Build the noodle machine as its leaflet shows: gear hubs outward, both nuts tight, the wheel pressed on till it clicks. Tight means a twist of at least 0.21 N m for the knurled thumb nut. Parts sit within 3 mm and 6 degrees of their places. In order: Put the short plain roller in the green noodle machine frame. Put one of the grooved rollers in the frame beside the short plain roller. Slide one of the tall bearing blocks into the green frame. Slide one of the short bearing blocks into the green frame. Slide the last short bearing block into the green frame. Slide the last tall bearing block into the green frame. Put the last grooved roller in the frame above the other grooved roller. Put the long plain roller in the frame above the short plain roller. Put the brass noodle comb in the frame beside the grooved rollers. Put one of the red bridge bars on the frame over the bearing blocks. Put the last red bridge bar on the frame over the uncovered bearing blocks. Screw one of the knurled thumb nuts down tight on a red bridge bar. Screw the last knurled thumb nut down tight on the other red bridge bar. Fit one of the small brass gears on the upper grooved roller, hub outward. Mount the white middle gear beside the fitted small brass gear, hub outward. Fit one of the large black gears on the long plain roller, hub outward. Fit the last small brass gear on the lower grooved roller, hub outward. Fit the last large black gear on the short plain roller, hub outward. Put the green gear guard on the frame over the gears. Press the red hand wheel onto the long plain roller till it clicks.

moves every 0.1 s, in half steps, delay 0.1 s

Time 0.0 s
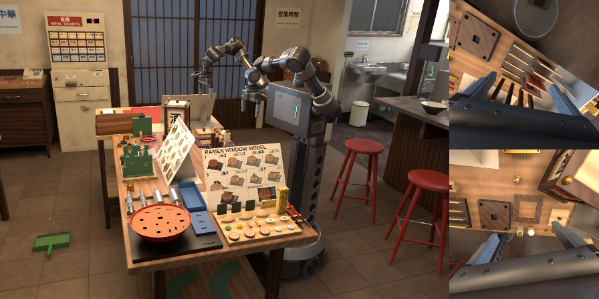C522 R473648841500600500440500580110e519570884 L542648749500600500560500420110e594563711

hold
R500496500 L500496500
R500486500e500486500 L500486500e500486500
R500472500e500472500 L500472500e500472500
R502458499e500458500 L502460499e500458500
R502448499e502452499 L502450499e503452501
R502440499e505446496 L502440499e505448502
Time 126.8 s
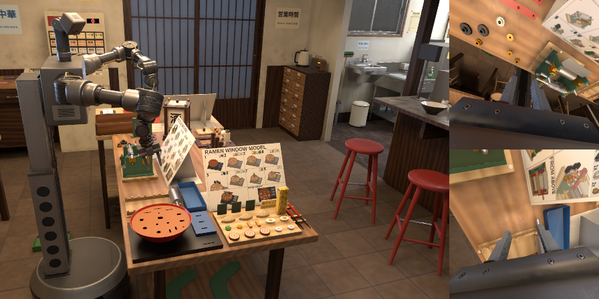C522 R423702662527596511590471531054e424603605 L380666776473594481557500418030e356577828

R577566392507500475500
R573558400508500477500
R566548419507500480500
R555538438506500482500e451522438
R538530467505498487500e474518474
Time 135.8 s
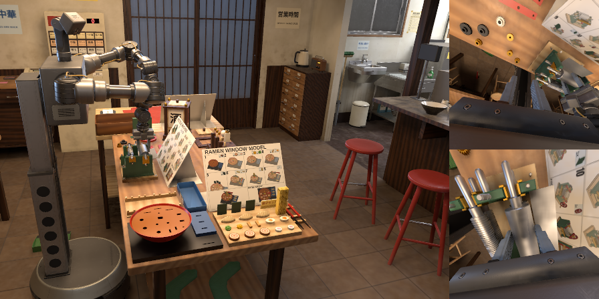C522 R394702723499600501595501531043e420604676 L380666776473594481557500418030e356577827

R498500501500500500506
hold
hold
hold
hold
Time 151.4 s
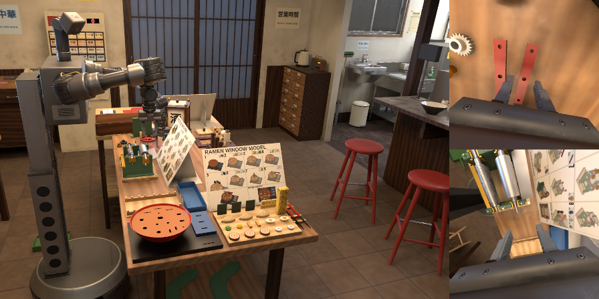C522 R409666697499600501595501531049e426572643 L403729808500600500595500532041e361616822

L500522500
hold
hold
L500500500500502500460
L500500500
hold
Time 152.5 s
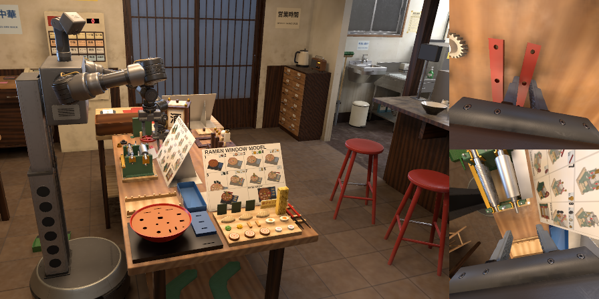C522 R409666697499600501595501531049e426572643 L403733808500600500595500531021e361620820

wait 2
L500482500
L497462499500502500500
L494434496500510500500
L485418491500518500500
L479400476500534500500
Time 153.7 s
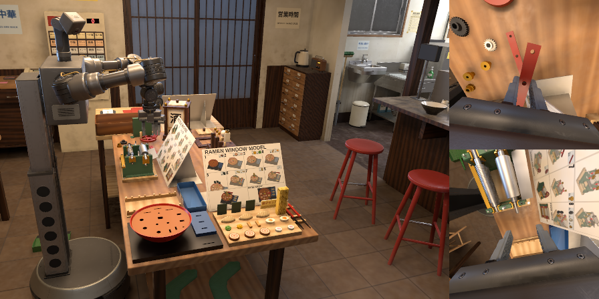C522 R409666697499600501595501531049e426572643 L399700793500600500599500488021e360597826

L522422380501550502500
L526432385501544502500
L527448398500534500500
L526462416498526501500
L521474437498518501500
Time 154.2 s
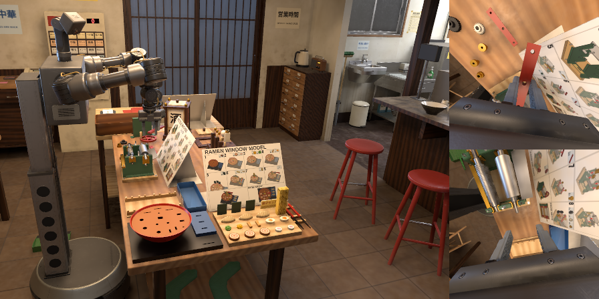C522 R409666696499600501595501531049e426572643 L404684767500600501588500453021e372585811

L517482456500510500500
L508492477
hold
L499498498
hold
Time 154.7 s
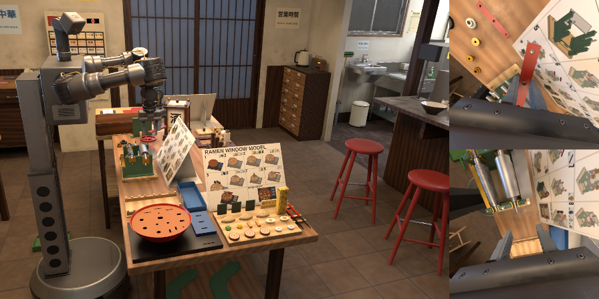C522 R409666696499600501595501531049e426572643 L407681759500600501585500448021e376583803

hold
B496500497
B486500488
B471501475
B457501462
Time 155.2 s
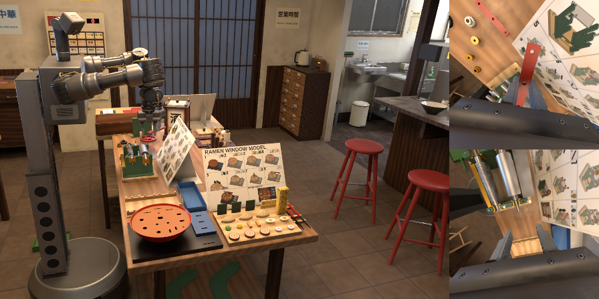C522 R407666694499600500596501529049e423572641 L406682756499600500584501446021e375583802

R487494490 B447502454
L485490491 B441503449
B440503448
B445502454
L507504506 B454502462
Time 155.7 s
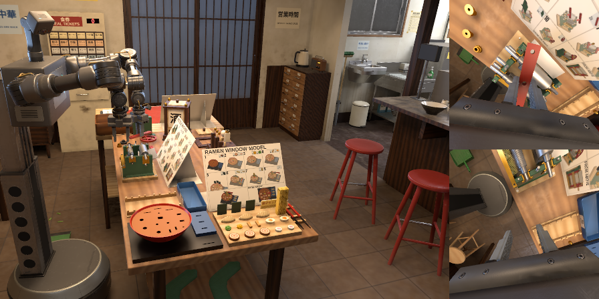C522 R375665667500600501599500512049e387572614 L385680728501600501574500432021e367583780

B467501472
L509504505 B482501485
hold
R505502502
hold
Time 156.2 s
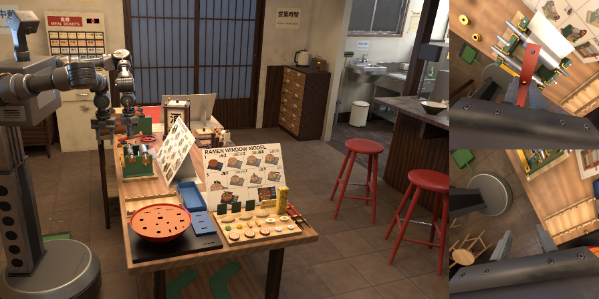C522 R363666659500600501600500505049e366572603 L377680720500600501569500428021e360583770

L501500502
hold
hold
hold
hold
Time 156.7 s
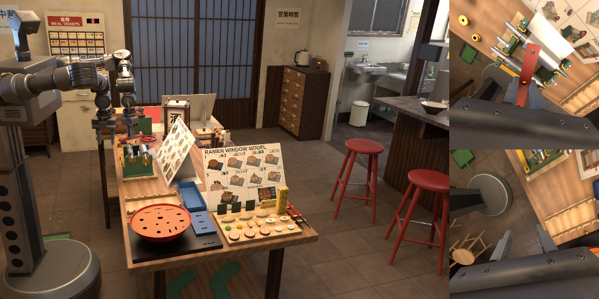C522 R363666659499600501600500505049e366572603 L377681720500600501569500428021e360583771

L502500499500502500500
L508498492500510500500
L516494480500520500500
L531494459500534500500
L543496441500544500500
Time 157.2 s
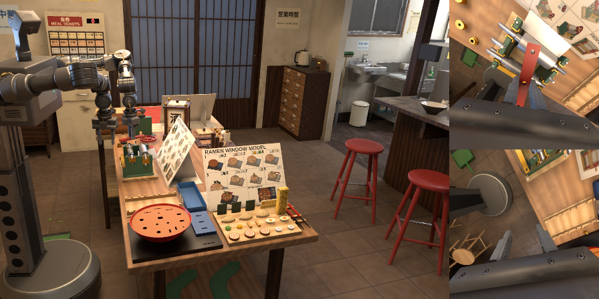C522 R364666659499600501600501505049e366572603 L380681718500600500562500422021e360583769

L549508430499546498500
L551518429499542498500
L538530445499530498500
L527536465499520498500
L511538485499510498500
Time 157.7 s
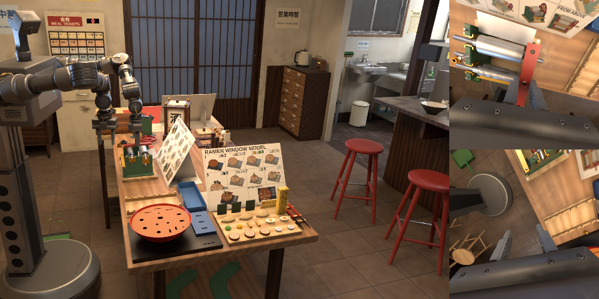C522 R364666659499600501600501505049e366572603 L390685703500600500534500406021e363586751

L505536496
L500522500
hold
hold
hold
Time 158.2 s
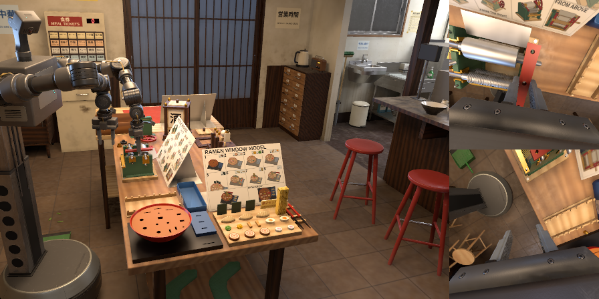C522 R364666659499600501600501505049e366572603 L391691702501600500531500405021e363591747

hold
hold
hold
L498500501501500502500
L497504499499500503500
L496508500
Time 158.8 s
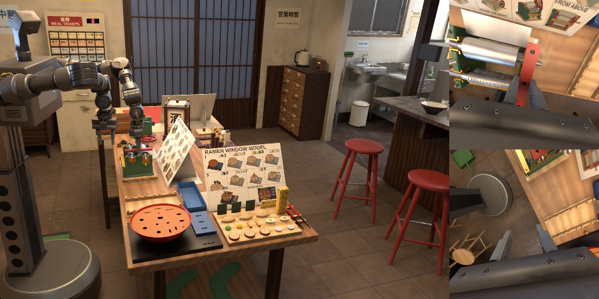C522 R364666659499600501600501505049e366572603 L391691702500600500531500405021e363591747

L497510499
L498510501
L500512500
L498512501
L500510500
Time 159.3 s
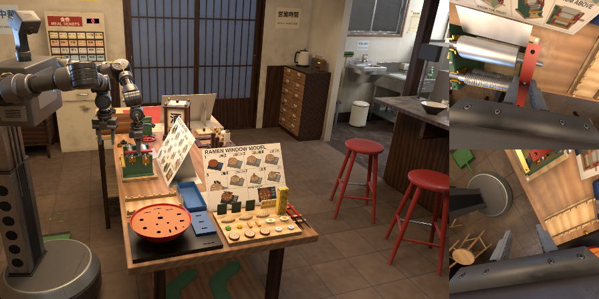C522 R364666659499600501600501505049e366572603 L391694701499600499531500405021e363593747

L500510500
L500510500
L498510501
L498510501
L500510500
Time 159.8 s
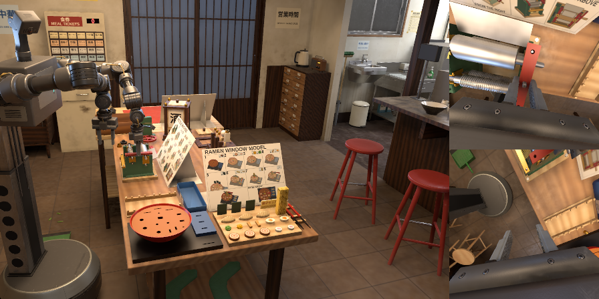C522 R364666659499600501600501505049e366572603 L391697701499600499531500405021e363595747

L500512500
L500508500
L500498500
hold
hold
